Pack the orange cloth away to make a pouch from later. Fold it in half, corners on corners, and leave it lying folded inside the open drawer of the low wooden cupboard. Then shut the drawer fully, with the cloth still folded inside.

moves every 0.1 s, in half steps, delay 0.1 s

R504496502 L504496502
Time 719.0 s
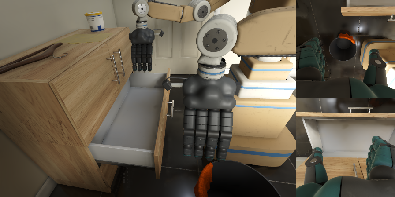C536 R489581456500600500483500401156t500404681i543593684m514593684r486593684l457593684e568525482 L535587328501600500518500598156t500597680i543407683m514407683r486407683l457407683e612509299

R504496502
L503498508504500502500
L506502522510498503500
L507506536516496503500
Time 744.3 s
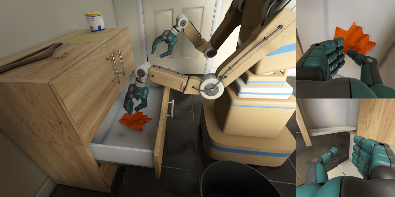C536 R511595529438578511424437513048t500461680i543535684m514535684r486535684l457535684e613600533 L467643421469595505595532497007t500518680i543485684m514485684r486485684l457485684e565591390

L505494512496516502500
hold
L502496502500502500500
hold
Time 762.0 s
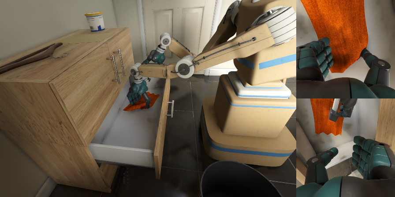C536 R493625507455589507417456533048t500461680i543535684m514535684r486535684l457535684e591613507 L474665461500600500575500434097t500563681i543440684m514440684r486440684l457440684e545580423

Lt500500499
hold
Lt500506500i500495500m500494500r500494500l500494500
L509502493500500500500t500513500i500489500m500487500r500487500l500487500
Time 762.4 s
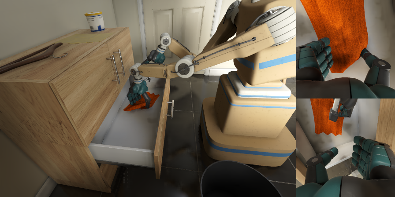C536 R493625507455589507417456533048t500461680i543535684m514535684r486535684l457535684e591613507 L474666461501600500575499434097t500563680i543440684m514440684r486440684l457440684e545580423

L511504493500500498500t500521499i500485500m500481499r500482499l500481499
L511504491t500527498i500483500m500480499r500481499l500481499
L513504491t500523499i500484500m500481499r500482499l500482499
L513502491t500521497i500483499m500481498r500482498l500481498
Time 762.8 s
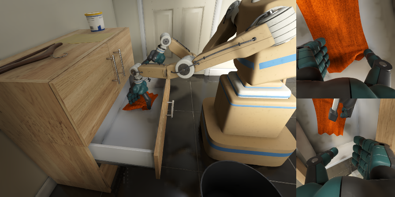C536 R494625507455589507417456533048t500461680i543535684m514535684r486535684l457535684e591613507 L474666461501600500575500434130t500579680i543424684m514424684r486424684l457424684e545580422

L513504491t500515497i500485498m500484497r500483497l500483497
L513502491t500503500m500489498l500488498
L513502493t500495502m500495499l500494499
L512500495t500492502i500501501m500500501r500499500l500499500
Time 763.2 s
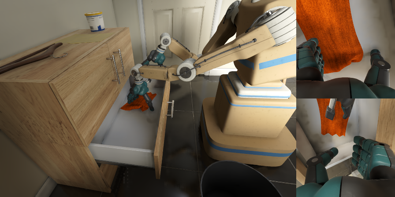C536 R493625507456589507417456533048t500461680i543535684m514535684r486535684l457535684e591613507 L475667459500600500575500434156t500599678i543403681m514403681r486403681l457403681e547584421

L511502493t500492503i500507502m500506502r500503501l500503501
L511504493t500493502i500509502m500509502r500505501l500505501
L513504491t500494502i500510502m500510502r500506502l500506502
L513506491i500505502m500505502
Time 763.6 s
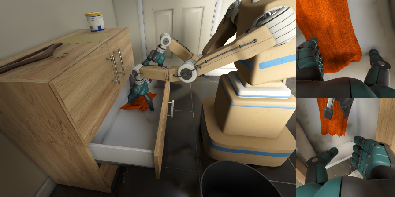C536 R493625507455589507417456533048t500461680i543535684m514535684r486535684l457535684e591613507 L476666459500600500575500434156t500594679i543403682m514403682r486403682l457403681e548585420

L511506491t500493502i500505502m500505502r500504502l500504502
L513506491t500491503i500505502m500505502r500505502l500505502
L513506491t500493503
L513508491t500494502
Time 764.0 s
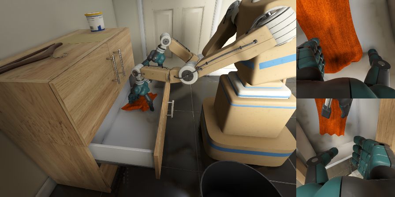C536 R493625507455589507417456533048t500461680i543535684m514535684r486535684l457535684e591613507 L476666458500600500575500434156t500590680i543408683m514409683r486408683l457408683e549587419

L513508491t500496501i500502501m500502501r500502501l500502501
L513506491t500498501
L513506491t500499500
L513508491t500505499i500502500m500502500r500502500l500502500
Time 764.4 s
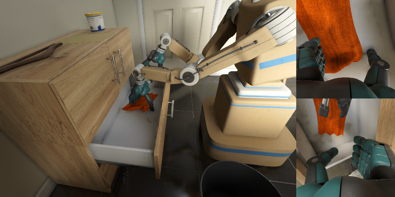C536 R493625507455589507417456533048t500461680i543535684m514535684r486535684l457535684e591613507 L477666458500600500575500434151t500587682i543410684m514410684r486410684l457410684e550589419

L513508491t500507498
Lt500508498i500502500m500502500r500502500l500502500
L509506493t500506498i500502500m500502500r500502500l500502500
Lt500505498
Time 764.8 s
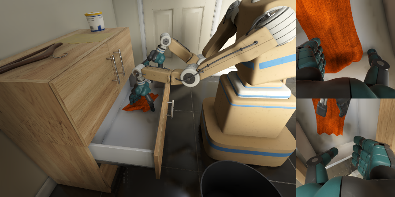C536 R493625507455589507417456533048t500461680i543535684m514535684r486535684l457535684e591613507 L478666457500600500575500434154t500590681i543411683m514411683r486411683l457411683e551590418

Li500502500m500502500r500502500l500502500
hold
L507498493t500495500i500506500m500506500r500506500l500506500
L507478493t500488501i500511501m500511501r500511501l500511501
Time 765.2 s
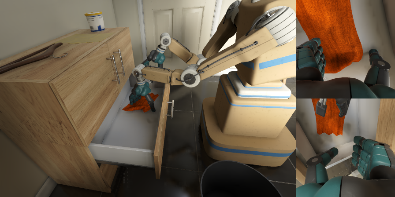C536 R493625507455589507417456533048t500461680i543535684m514535684r486535684l457535684e591613507 L478666457500600500575500434156t500594679i543411683m514411683r486411683l457411683e551591418

L506460495t500486501i500513501m500513501r500513501l500513501
L504452500500502500500t500487500i500513500m500513500r500513500l500513500
L504462500500504500500t500488500i500511500m500511500r500511500l500511500
L504474500498510500500t500489500i500511500m500511500r500511500l500511500
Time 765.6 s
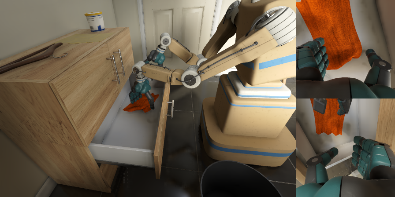C536 R493625507455589507417456533048t500461680i543535684m514535684r486535684l457535684e591613507 L479661456501600500575500434134t500583681i543423684m514423684r486423684l457423684e552592417

L502484500498516500500t500489500i500512500m500512500r500512500l500512500
L502490502500518500500t500489500i500512500m500512500r500512500l500512500
L504492500500518498500t500489500i500511500m500511500r500511500l500511500
L502494500500516500500t500489500i500505500m500505500r500505500l500505500
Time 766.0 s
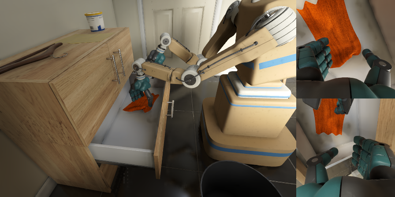C536 R493625507455589507417456533048t500461680i543535684m514535684r486535684l457535684e591613507 L479656457500600500567499426105t500570681i543439684m514439684r486439684l457439684e552592418

L502494502500516500500t500500499i500500499m500500499r500500499l500500499
L504494502500518500500t500498500i500502500m500502500r500502500l500502500
L504492502500518500500t500497500
L504494500500516500500t500495500
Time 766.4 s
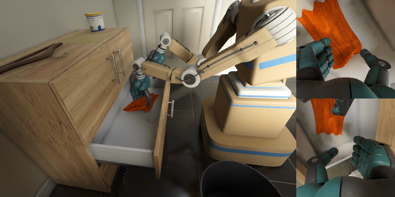C536 R493625507455589507417456533048t500461680i543535684m514535684r486535684l457535684e591613507 L479656457501600499556499417094t500563680i543444683m514444683r486444683l457444683e551591418

L502494502500516500500t500495500
L502494502500516500500t500499500
L502494502500518502500t500497500i500502500m500502500r500502500l500502500
L502494500500518502500t500499500i500500499m500500499r500500499l500500499
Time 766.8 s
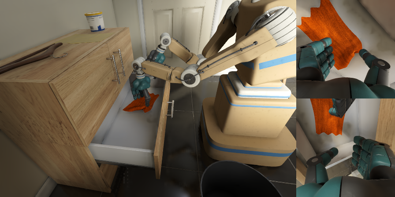C536 R493625507455589507417456533048t500461680i543535684m514535684r486535684l457535684e591613507 L479655458501600499545499411088t500560680i543446684m514446684r486446684l457446684e551591418

L502494500500516500500t500497500i500501500m500501500r500501500l500501500
L502492500500514500500t500498500i500499500m500499500r500499500l500499500
L504494500500512500500
L504496500
